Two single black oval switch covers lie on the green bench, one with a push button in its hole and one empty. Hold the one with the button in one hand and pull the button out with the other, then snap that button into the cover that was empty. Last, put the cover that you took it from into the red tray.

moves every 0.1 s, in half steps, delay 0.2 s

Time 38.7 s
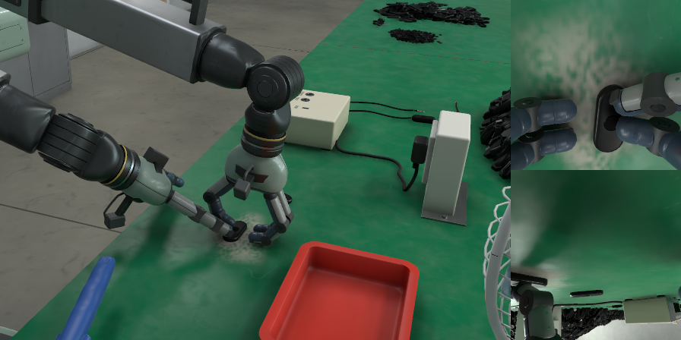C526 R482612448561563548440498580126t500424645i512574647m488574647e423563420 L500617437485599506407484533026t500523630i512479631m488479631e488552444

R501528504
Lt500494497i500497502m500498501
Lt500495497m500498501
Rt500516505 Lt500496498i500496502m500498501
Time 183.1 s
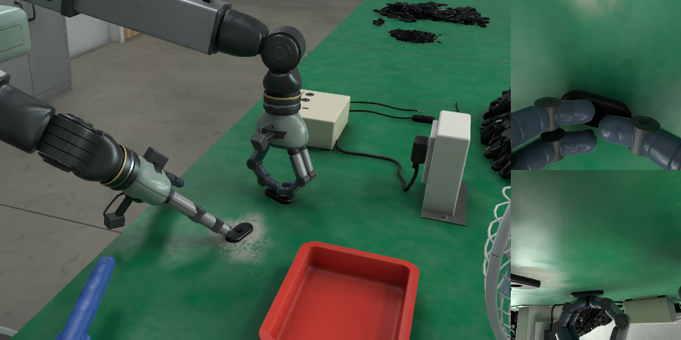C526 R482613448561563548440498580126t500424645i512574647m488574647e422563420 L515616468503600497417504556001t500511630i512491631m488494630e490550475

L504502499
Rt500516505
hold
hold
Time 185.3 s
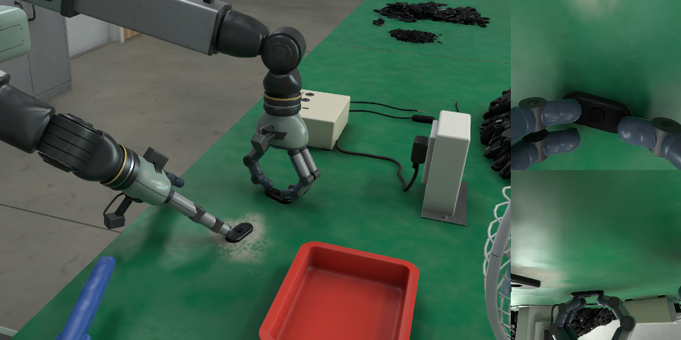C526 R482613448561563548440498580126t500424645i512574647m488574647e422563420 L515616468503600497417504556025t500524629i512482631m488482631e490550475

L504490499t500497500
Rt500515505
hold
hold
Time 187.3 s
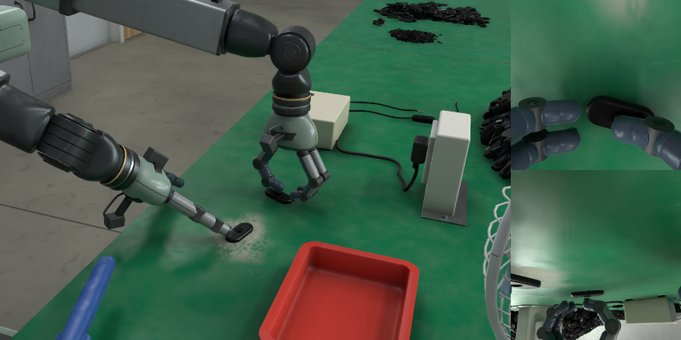C526 R482613448561563547440498580126t500424646i512574647m488574647e422563420 L519615464503600497418504557020t500519630i512482631m488482631e493549472

Rt500515505 L502512500
L502512500
L504502499
L504500498
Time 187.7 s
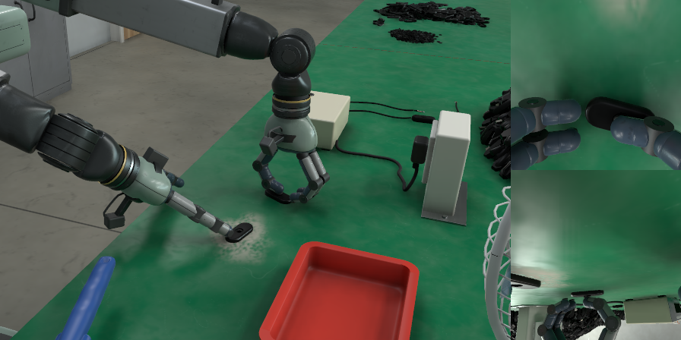C526 R482613448561563548440498580126t500424646i512574647m488574647e422563420 L519616464503600497418504557020t500519629i512482631m488482631e493550472

Lt500501501
Rt500514504 Lt500501501
hold
hold
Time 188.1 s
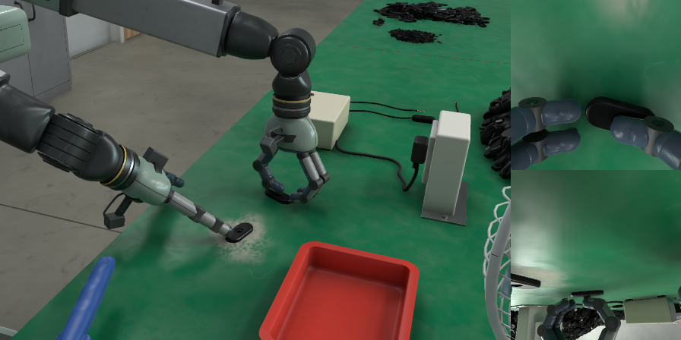C526 R482613448561563548440498580126t500424646i512574647m488574647e422563420 L519616464503600497418504557020t500519629i512482631m488482631e493550472

Lt500501501
L502506500
L502510500
L502514500
L504514499t500502501
Rt500515505 L504514499
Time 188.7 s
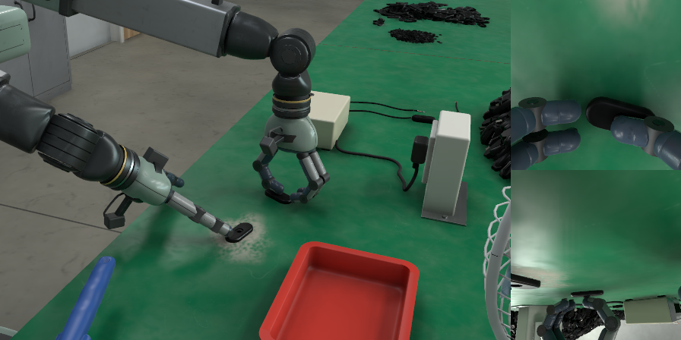C526 R482613448561563548440498580126t500424645i512574647m488574647e422563420 L519616464503600497418504557020t500519629i512482631m488482631e493550472

L504514498
L502514498
hold
L504514498t500503503
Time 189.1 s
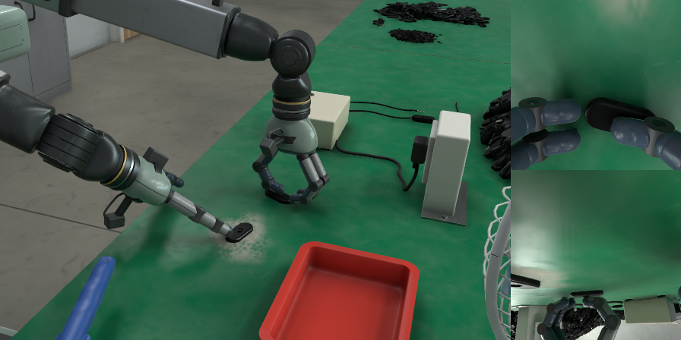C526 R482613448561563548440498580126t500424645i512574647m488574647e422563420 L519616464503600497418504557020t500519628i512482631m488482631e494550472

Rt500516505 L504516498t500503504
hold
Lt500503505
hold
Rt500516506
Lt500504506
hold
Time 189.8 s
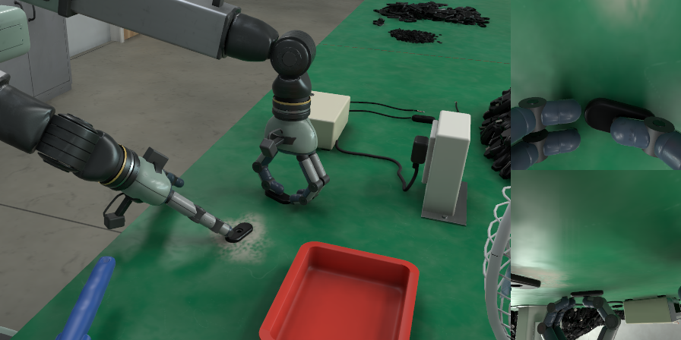C526 R482613448561563548440498580126t500424645i512574647m488574647e422563420 L519616464503600498418504557020t500519628i512482631m488482631e494550472

R502524504 L504512498
R504508501t500516505 L502504500t500504506
R506490499514500518500 L500496500t500505506
R512476496511496521500 L499488504
R516464496503492522500t500513504 L495480507
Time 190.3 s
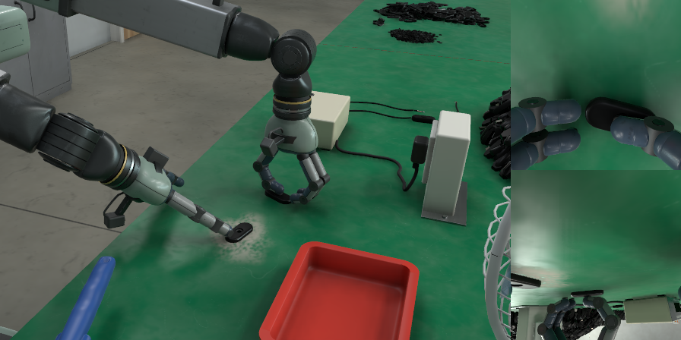C526 R482612447560564548440496580126t500426646i512574647m488574647e423562419 L519616464503600498418504557020t500519630i512482631m488482631e494550472

R523460489491488525500t500506502 L491474511
R526458484479484527500t500492498 L488472514t500500499
R530460480472482530500t500488496 L486472514t500497496
R528464480471482528500t500488496 L488476514
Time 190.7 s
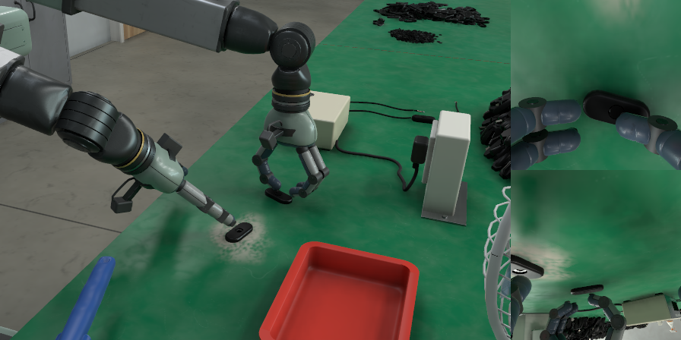C526 R485606446549572549437491577120t500437650i512574647m488574647e431554418 L518612466503600497418504556024t500523634i512482631m488482631e492546473

R520474485480488521500t500493497 L491484509
hold
Lt500499499
hold
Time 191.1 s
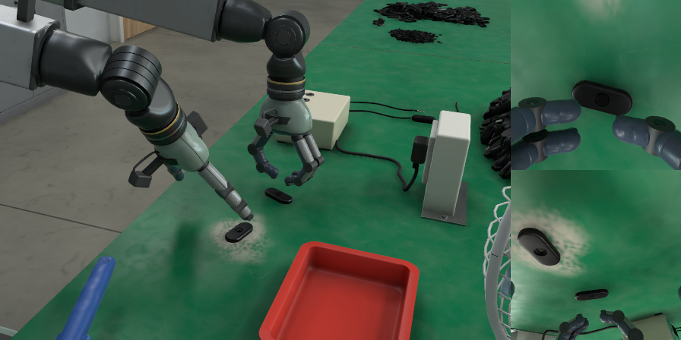C526 R488602444536583543432492573126t500426646i512574647m488574647e441546419 L516609468503600497418504557021t500520630i512482631m488482631e490544475

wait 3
R500502500 L498498500
hold
hold
L498498500
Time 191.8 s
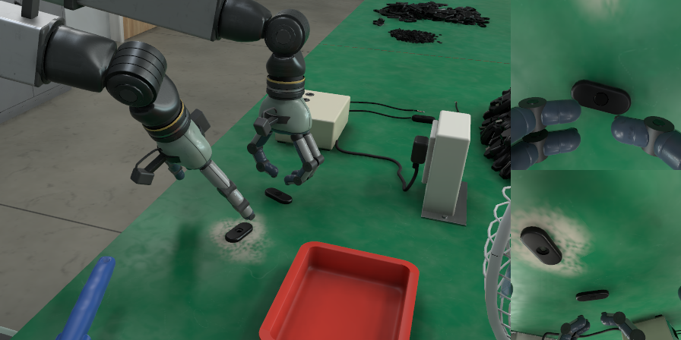C526 R488602444535584542432492573126t500425646i512574647m488574647e442545419 L516609468503600497418504557020t500519629i512482631m488482631e490544475

hold
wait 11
R505498495491494505500t500507500i500492500m500492500 L499484508
R511498493479490513500t500512500i500488500m500488500 L500470518
R517496490472486518500i500489500m500489500 L499456526
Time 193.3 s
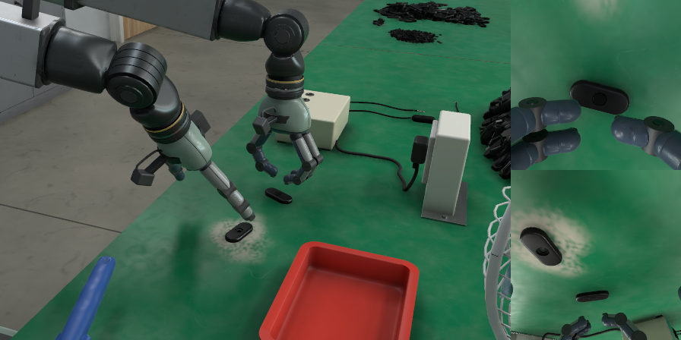C526 R488602444535584542432492573126t500425646i512574647m488574647e443545419 L516609468503600497418504557020t500519629i512482631m488482631e490544475

R519496489470486518500t500509499i500489499m500490499 L500454530
R519494489470486518500t500507500i500489500m500489500 L500452530
R519494488468486520500t500506500i500489500m500489500 L500452530
R519494489468486520500t500506500i500488500m500488500 L496454531
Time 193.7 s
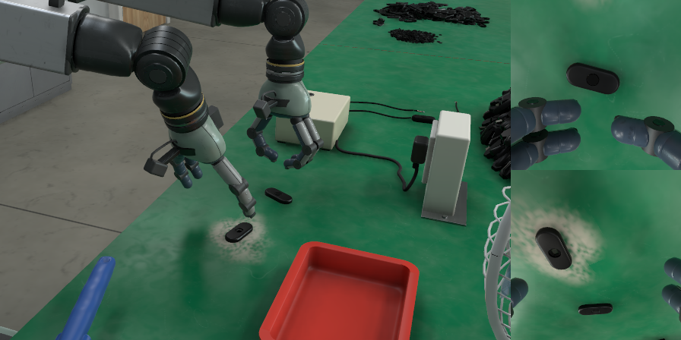C526 R491602442524592532427496568103t500439646i512558647m488559647e450542422 L516603472503600497418504556020t500519629i512482631m488482631e489539478

R519496489468486520500t500507500i500488497m500489498 L494458533
R519496489470486520500t500507499i500488492m500489493 L490458536
R519498489470486518500t500508499i500487486m500488487 L489460536
R517502492472486518500t500509498i500488487m500488486 L487460536
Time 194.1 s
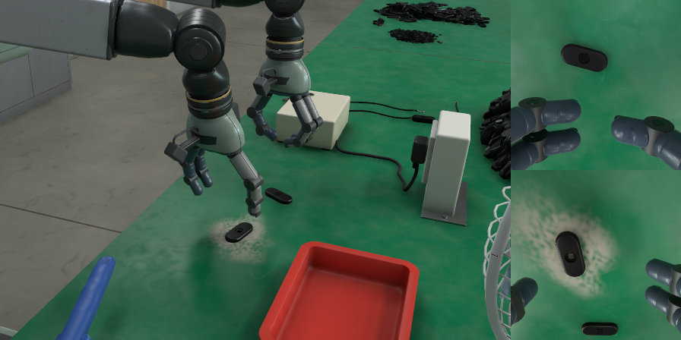C526 R493602440512598517422499563081t500446646i512544645m488545646e460539428 L515596477503600497418504556020t500519629i512482631m488482631e489533482

R517510492476488515500t500509495i500490491m500489490 L487460536
R515518492483492510500t500510491i500497496m500496495 L487460538
R513526492t500511488i500498499m500497499 L487460536
R511532493t500511489i500498500m500498500 L487460538
